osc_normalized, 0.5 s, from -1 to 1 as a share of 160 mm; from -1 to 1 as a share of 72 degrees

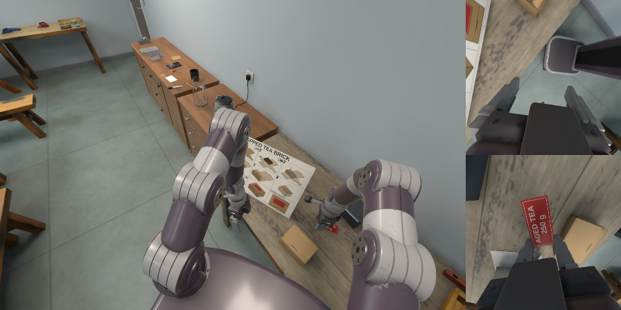R 473 -181 112, 0 0 -100, -100 -7 0, 43. L 339 130 140, -11 -24 -96, -99 5 10, 94. Base. Camera 16 32 934, 61 27 -75, 41 -91 0

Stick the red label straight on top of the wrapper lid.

[-0.392, 0.450, -0.130, 0.001, 0.001, -0.373, 0.20, -0.001, 0.003, -0.001, 0.000, 0.000, 0.000, -1.00, 0.000, 0.000, 0.000]
